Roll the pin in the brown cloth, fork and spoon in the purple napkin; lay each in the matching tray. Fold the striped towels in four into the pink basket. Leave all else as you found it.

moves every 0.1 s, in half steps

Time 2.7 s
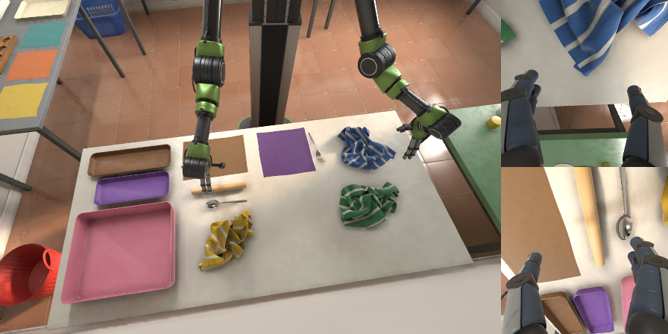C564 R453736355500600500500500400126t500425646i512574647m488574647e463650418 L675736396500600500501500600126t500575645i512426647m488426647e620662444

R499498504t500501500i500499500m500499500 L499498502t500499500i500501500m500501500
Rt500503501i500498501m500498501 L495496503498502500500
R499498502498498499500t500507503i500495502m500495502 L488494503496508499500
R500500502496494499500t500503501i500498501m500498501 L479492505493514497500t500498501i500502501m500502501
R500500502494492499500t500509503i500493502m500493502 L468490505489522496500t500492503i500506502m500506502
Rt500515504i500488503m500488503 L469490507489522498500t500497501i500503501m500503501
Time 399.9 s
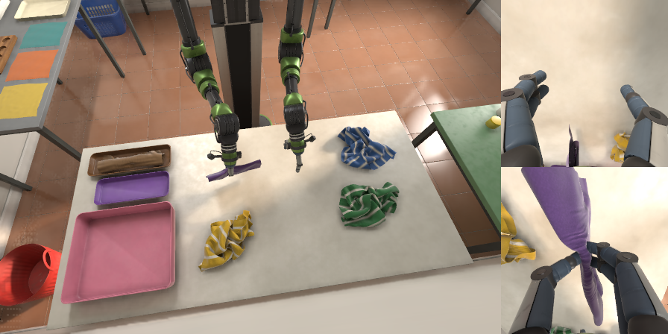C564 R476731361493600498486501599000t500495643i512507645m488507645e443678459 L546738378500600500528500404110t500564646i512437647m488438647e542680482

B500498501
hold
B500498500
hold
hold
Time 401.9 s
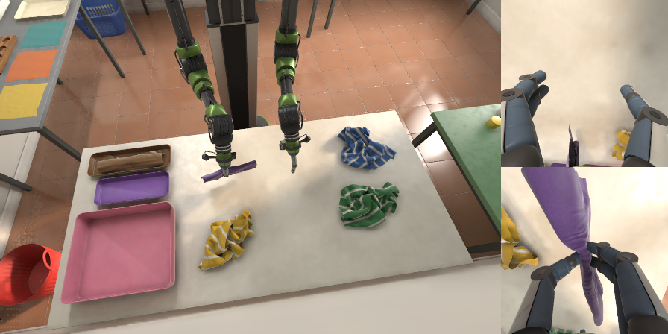C564 R471731360493600498486501599000t500495643i512507645m488507645e438678458 L540738378500600500528500404110t500564646i512437647m488438647e537680481

B500495500
B500495500
B500495501
B500495501
B500494500
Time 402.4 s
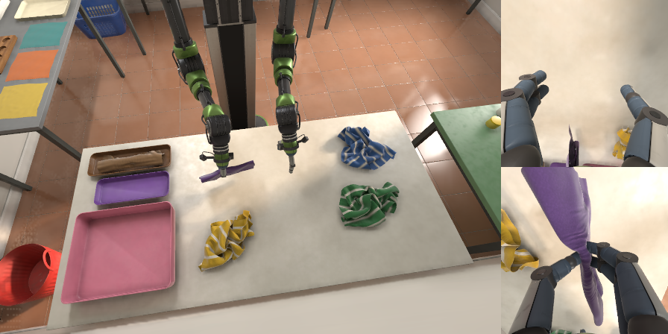C564 R468731360493600498486501599000t500495643i512507645m488507645e436678457 L538738377500600500528500404110t500564646i512437647m488438647e534680481

B500494499
B500495500
B500495500
B500495500
B500495500
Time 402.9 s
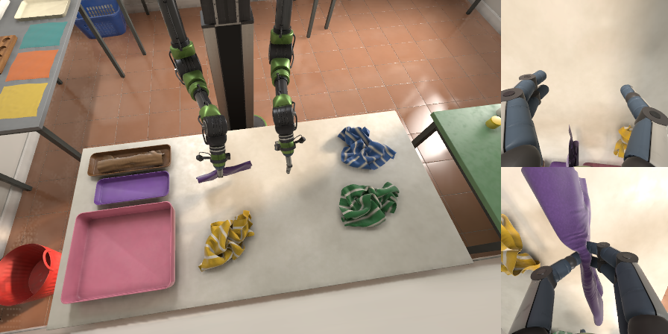C564 R465731359493600498486501599000t500495643i512507645m488507645e433678457 L535738377500600500528500404110t500564646i512437647m488438647e531680480

B500496500
B500496500
B500496500
B500496500
B500497500
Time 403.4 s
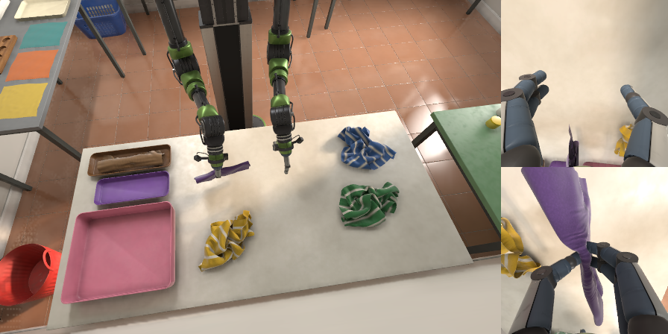C564 R463731359493600498486501599000t500495643i512507645m488507645e430678457 L533738377500600500528500404110t500564646i512437647m488438647e529680480

B500497500
hold
B500498501
hold
B500499500
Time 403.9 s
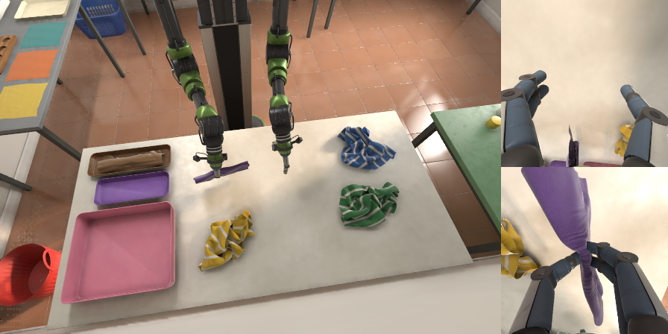C564 R462731359493600498486501599000t500495643i512507645m488507645e429678456 L532738377500600500528500404110t500564646i512437647m488438647e528680480

hold
hold
B500499500
hold
B500499500
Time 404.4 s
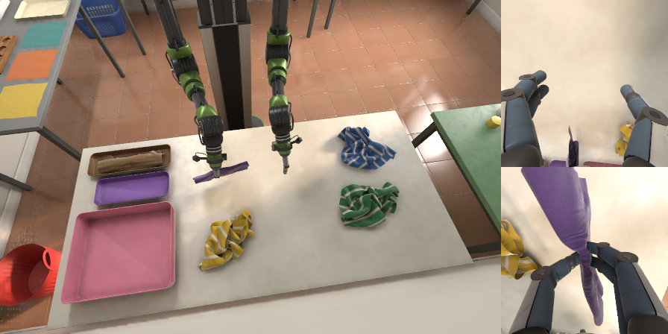C564 R462731359493600498486501599000t500495643i512507645m488507645e429678456 L532738376500600500528500404110t500564646i512437647m488438647e528680480

B500498500
hold
B500497500
B500497500
B500496500
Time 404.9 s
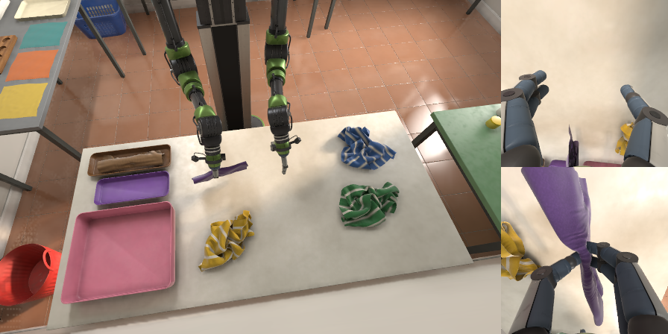C564 R461731358493600498486501599000t500495643i512507645m488507645e428678456 L530738376500600500528500404110t500564646i512437647m488438647e526680480

B500497500
B500496500
B500496500
B500495500
B500495500
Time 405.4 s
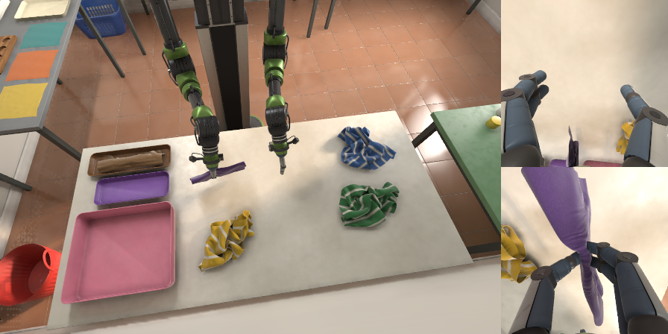C564 R458731358493600498486501599000t500495643i512507645m488507645e426678456 L528738376500600500528500404110t500564646i512437647m488438647e524680479

B500495500
B500495500
B500495500
B501495501
B501494501
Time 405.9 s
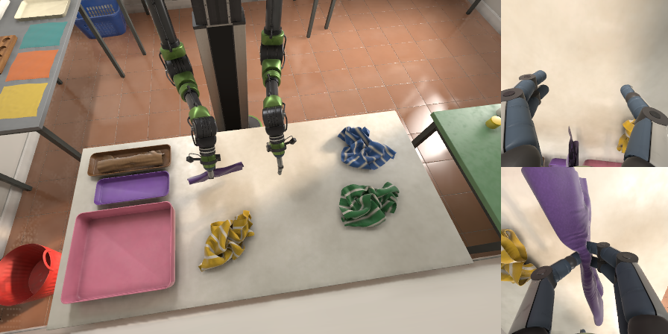C564 R456731358493600498485501599000t500495643i512507645m488507645e423678455 L526738376500600500528500404110t500564646i512437647m488438647e522680479

B500494500
B499495500
B500495500
B500495500
B500495500
